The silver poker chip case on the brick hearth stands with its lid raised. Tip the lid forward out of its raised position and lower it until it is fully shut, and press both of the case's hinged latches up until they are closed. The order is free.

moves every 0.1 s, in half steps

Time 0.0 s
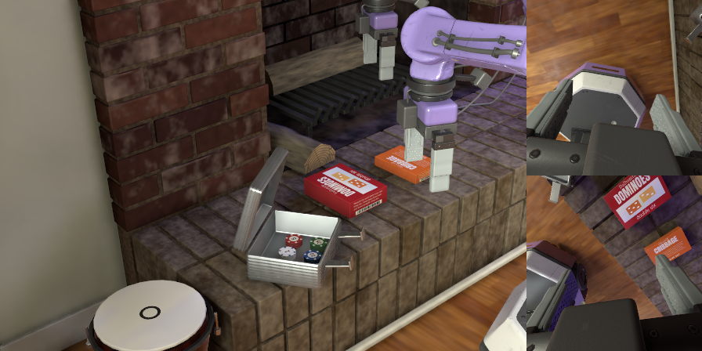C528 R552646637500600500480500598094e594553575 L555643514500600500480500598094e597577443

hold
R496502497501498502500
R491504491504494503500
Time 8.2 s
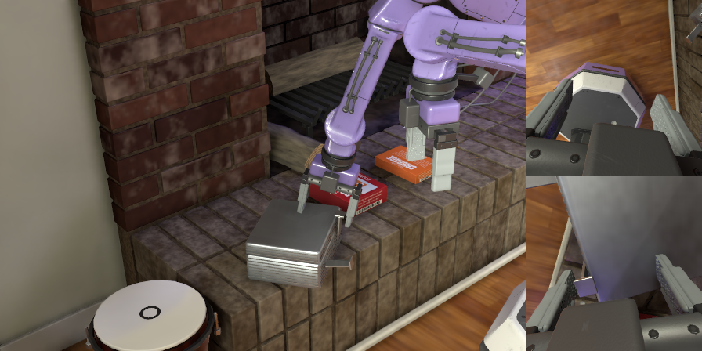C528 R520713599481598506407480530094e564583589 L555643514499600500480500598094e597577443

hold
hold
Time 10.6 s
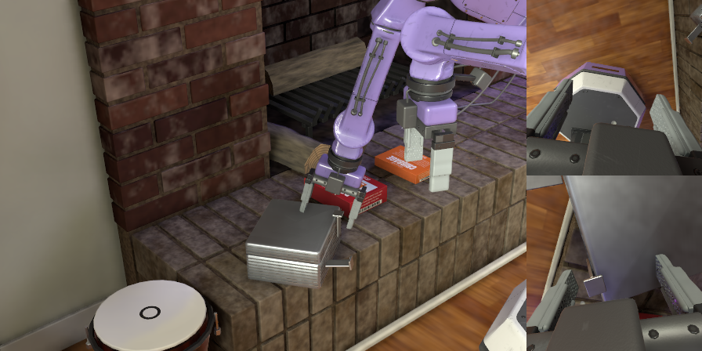C528 R521712598474596508408472529094e565581587 L555643514500600500480500598094e597577443

R517502446512500537500
R517508428513500543500
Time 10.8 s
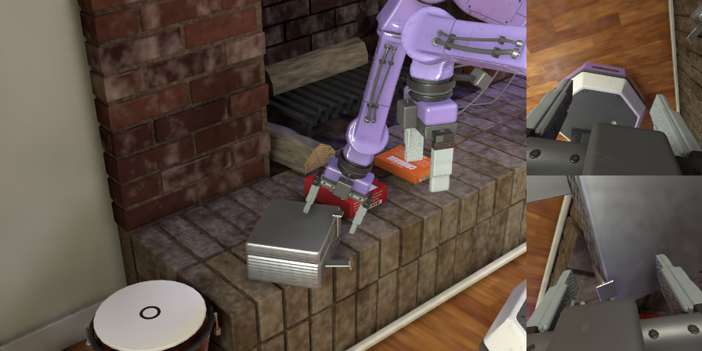C528 R523712594464593512412462528094e566581582 L555643514500600500480500598094e597577443

R516514418514500545500
R514518418514500545500e513550372
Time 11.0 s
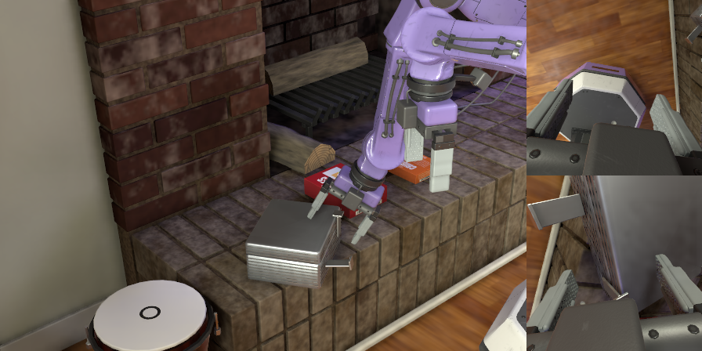C528 R524713587453587515417450526094e566583572 L555643514500600500480500598094e597577443

R512522422513500543500e515562384
R505524427513498543500e511568409
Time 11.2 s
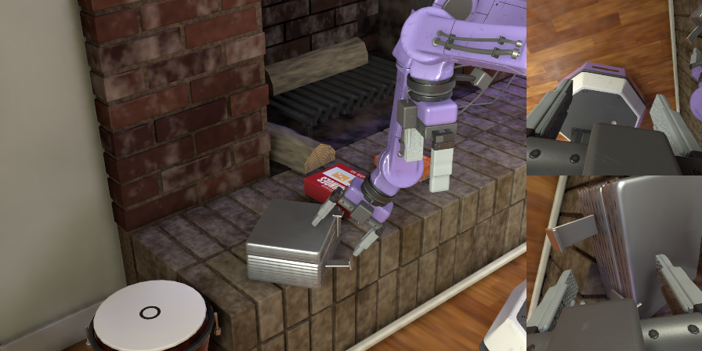C528 R524715581443580518424440524094e568587562 L555643514500600500480500598094e597577443

R496518423511498535500e508556437
R486510421508500525500e502538470
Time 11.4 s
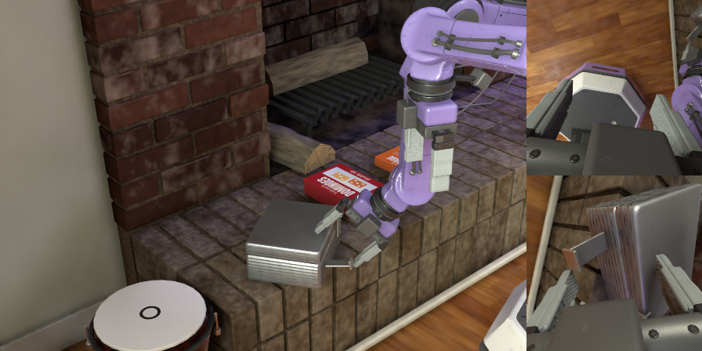C528 R524717575435573520430432522094e568593556 L555643514500600500480500598094e597578443

R480498440502500504500e491498518
R482488469495500482500e488466551
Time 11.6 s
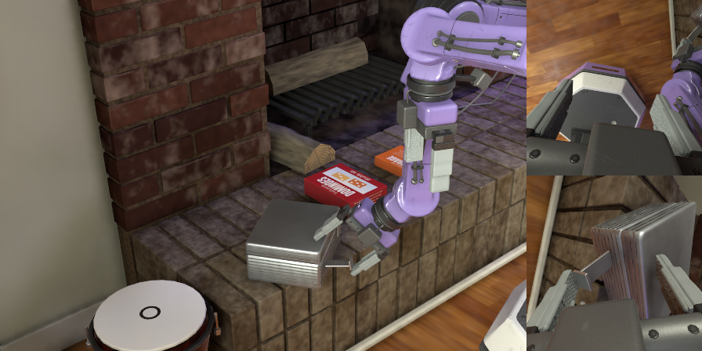C528 R523717570434572521431431521094e568594555 L555643514500600500480500598094e597578443

R478476493490500467500
R477470503485500458500
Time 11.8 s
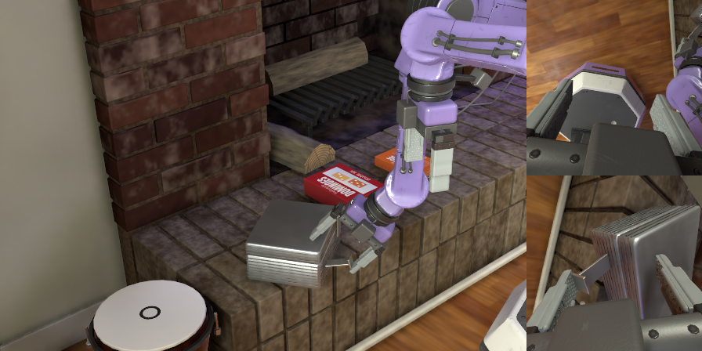C528 R521715570442579519425438523094e567590560 L555643514500600500480500598094e597577443

R471470508484500456500
R465474511484500456500
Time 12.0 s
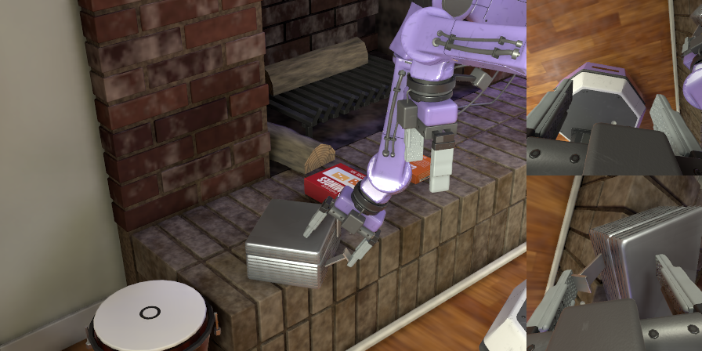C528 R519713570452586516418449526094e568585564 L555643514500600500480500598094e597578443

R461480511484500456500
R458484510484500456500e526522424
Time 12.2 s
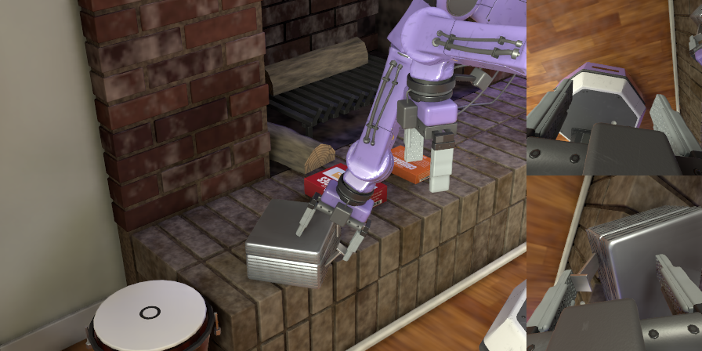C528 R516711572463592512412461528094e570584562 L555643514500600500480500598094e597578443

R460492505484500456500e511540438
R469502505486500460500e491546478
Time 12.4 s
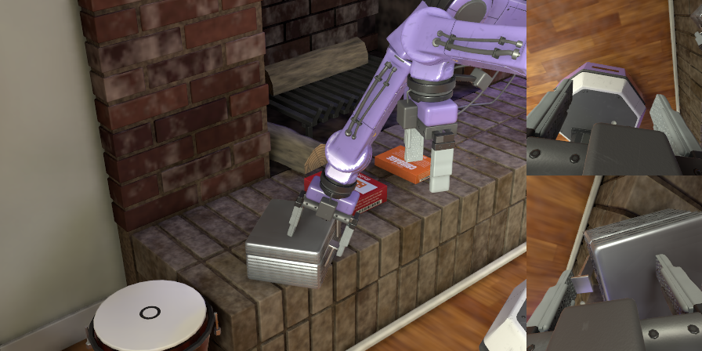C528 R513711572474596508408473529094e571586556 L555643514500600500480500598094e597578443

R483516506491500469500e479540504
R497524506494500480500e478530518
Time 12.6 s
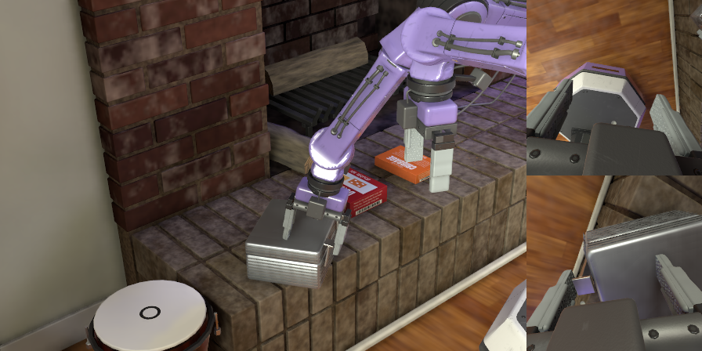C528 R511712572482598505406482530094e570590555 L555643514500600500480500598094e597578443

R504532503498498488500e478526523
R509538500497498490500e479524524
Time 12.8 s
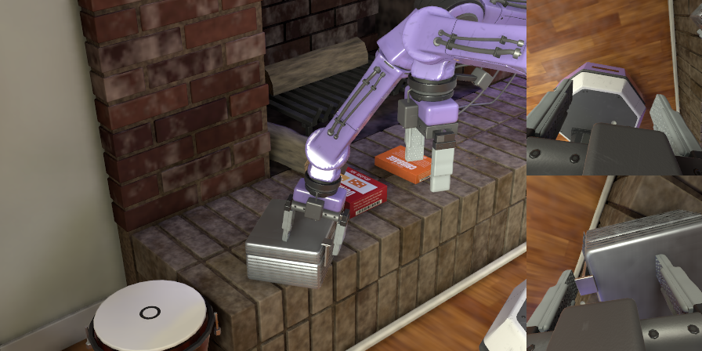C528 R511712573484599505406483530094e569591557 L555643514499600500480500598094e597577443

R509540500e481524521
Re486520516
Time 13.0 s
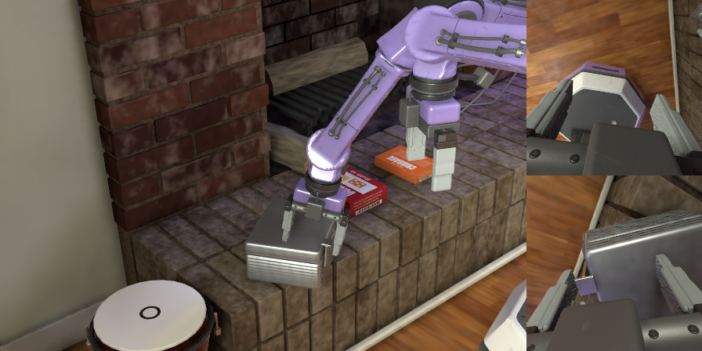C528 R511712573483598505406482530094e568591558 L555643514499600500480500598094e597577443

R509540500497500490500
hold
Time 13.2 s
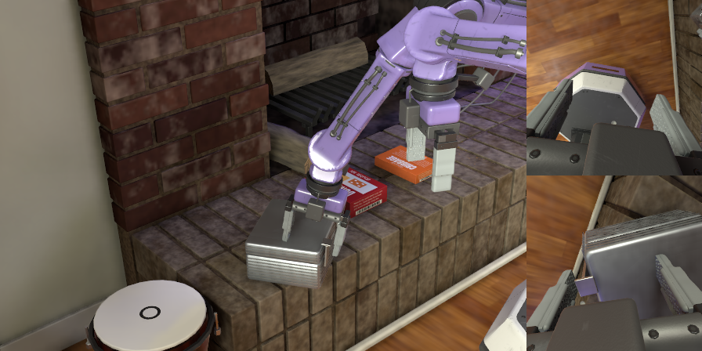C528 R511713573482598506406481530094e568591558 L555643514499600500480500598094e597578443

hold
hold
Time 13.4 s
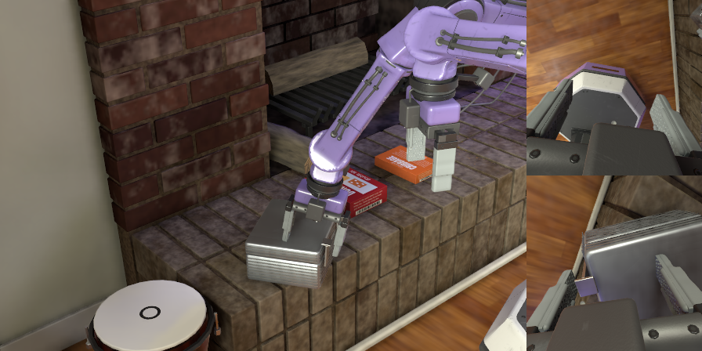C528 R511713573481598506407480530094e568591558 L555643514499600500480500598094e597578443

R509538500494500485478
R507538501
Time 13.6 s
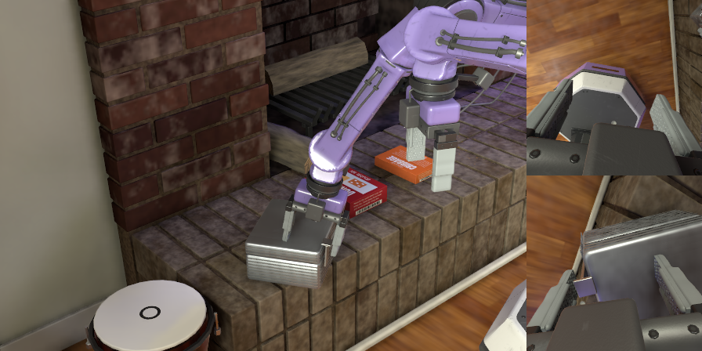C528 R510712573480598506407479530084e568591558 L555643514499600500480500598094e597578443

R507538501
hold
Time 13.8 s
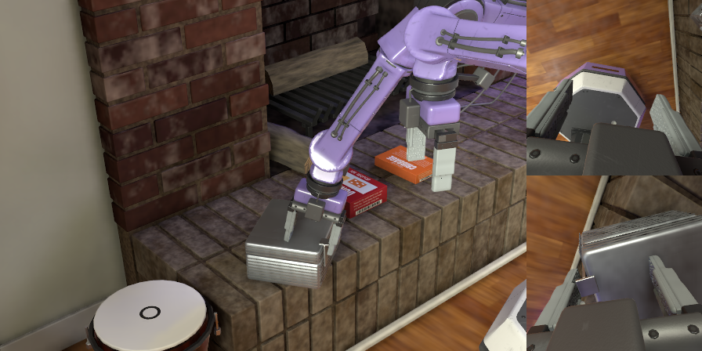C528 R510712573480598506407479530080e568591558 L555643514499600500480500598094e597578443

hold
hold
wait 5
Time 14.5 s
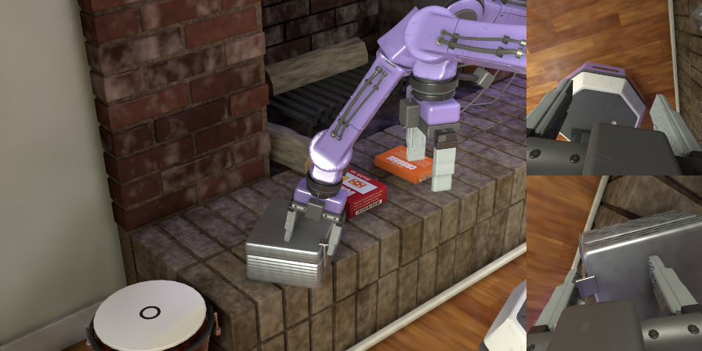C528 R511712573480598506407479530079e568591558 L555643514499600500480500598094e597578443

R509526500496500484510
R509512500496500488509
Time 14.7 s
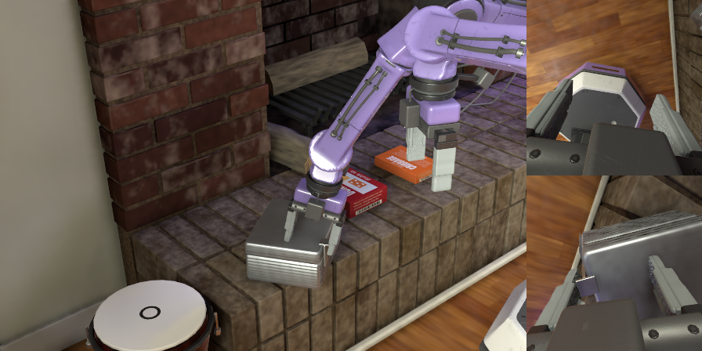C528 R511712573480598506407479530080e568591558 L555643514499600500480500598094e597578443

R508500498497500490500
R508482498
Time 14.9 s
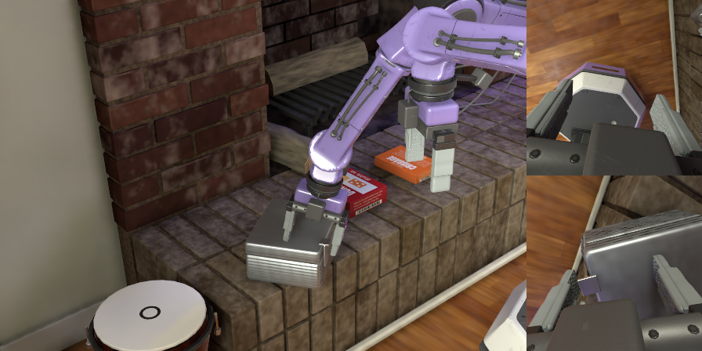C528 R511712573481598506407480530088e568590558 L555643514500600500480500598094e597578443

R512448496e516454510
R518412495e531424516
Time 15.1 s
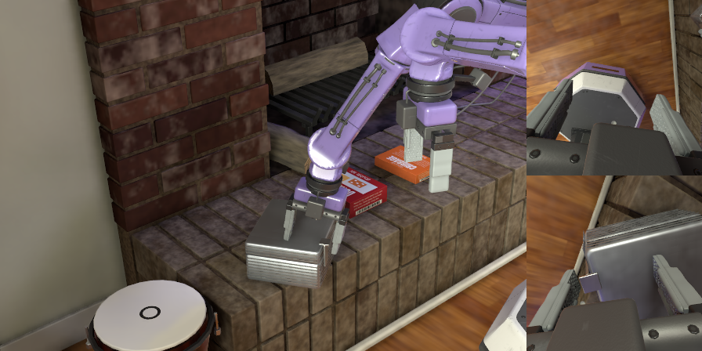C528 R512710572483598505406482530088e569588558 L554643514500600500480500598094e597578443

R528392492e546406515
R535392489e554406513
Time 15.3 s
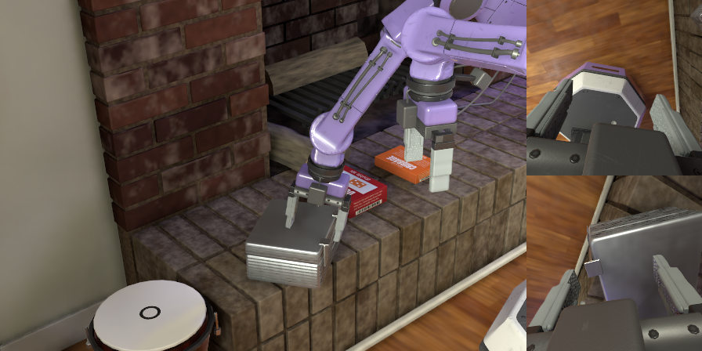C528 R513702572483598505406483530088e572581560 L555643514500600500480500598094e597578443

R535414489e549424508
R528438490e539444509
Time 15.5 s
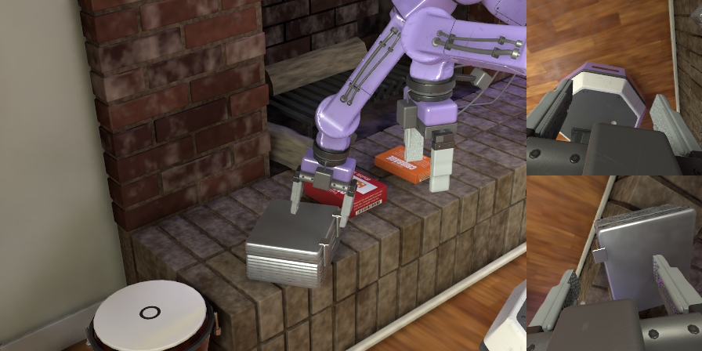C528 R516694571484599505406483530088e577574561 L555643514500600500480500598094e597577443

R520466494e524468508
Re512484505
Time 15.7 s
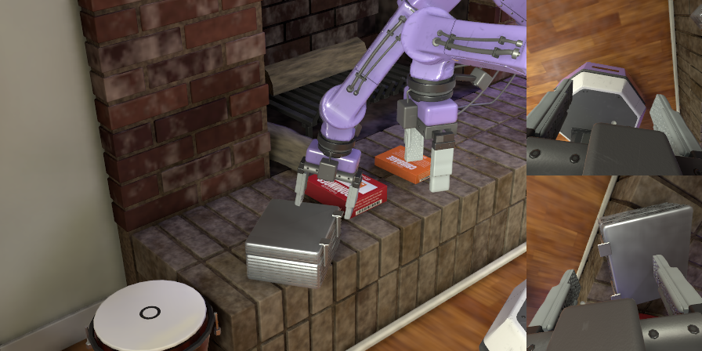C528 R518690570484599505406483530088e579570561 L555643514500600500480500598094e597577443

hold
hold
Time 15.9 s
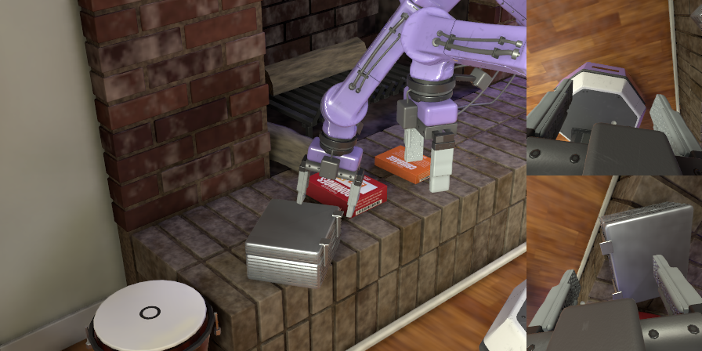C528 R519689570484599505406483530088e580570562 L555643514500600500480500598094e597578443

hold
hold
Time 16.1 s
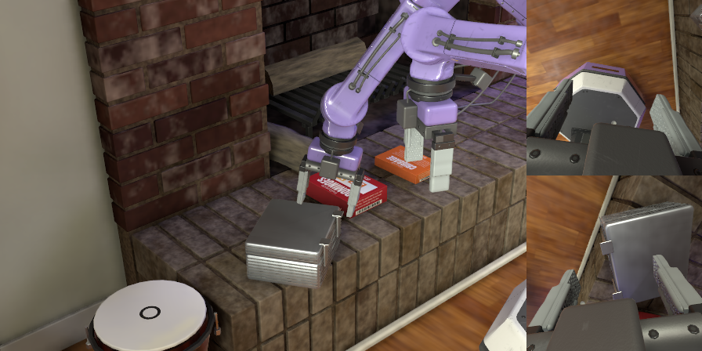C528 R519689570484599505406483530088e580570562 L555643514500600500480500598094e597577443

hold
hold
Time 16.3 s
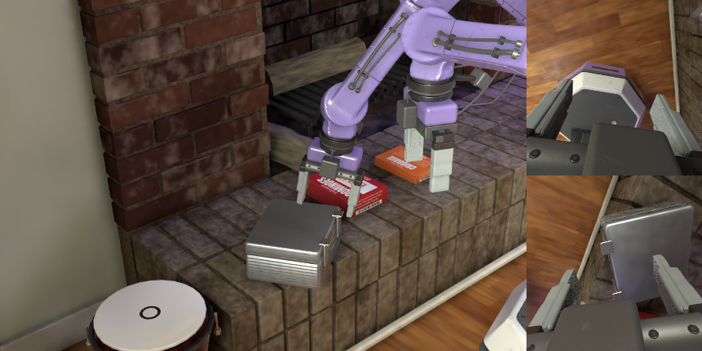C528 R519689570484599505406483530088e580570562 L555643514500600500480500598094e597577443

hold
hold
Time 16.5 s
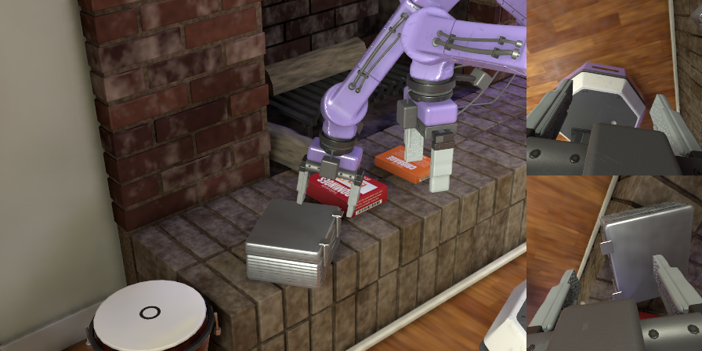C528 R519689570484599505406483530088e580570562 L555643514500600500480500598094e597578443

hold
hold
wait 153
done
